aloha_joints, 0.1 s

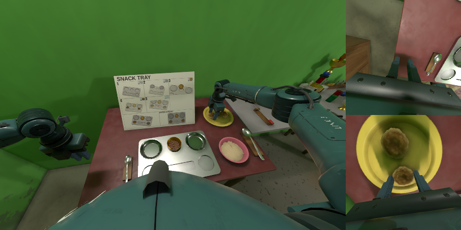R joints 78 31 -102 47 -86 69 -76, 594 -310 20, 0 -1 -100, -100 -6 0, 54. L joints 71 79 -86 127 78 -80 53, 337 322 112, 1 0 -100, 7 -100 0, 22. Torso joints 401. Base. Camera 109 -8 550, 69 -7 -72, -10 -100 0
[1.244, 1.382, -1.499, 2.214, 1.361, -1.404, 0.918, 0.20, 1.357, 0.534, -1.787, 0.824, -1.497, 1.212, -1.332, 0.49, 0.401, 0.000, 0.000, 0.000]

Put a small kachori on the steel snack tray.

[1.245, 1.382, -1.499, 2.214, 1.361, -1.404, 0.918, 0.20, 1.420, 0.590, -1.791, 0.966, -1.512, 1.254, -1.248, 0.46, 0.401, 0.000, 0.000, 0.000]
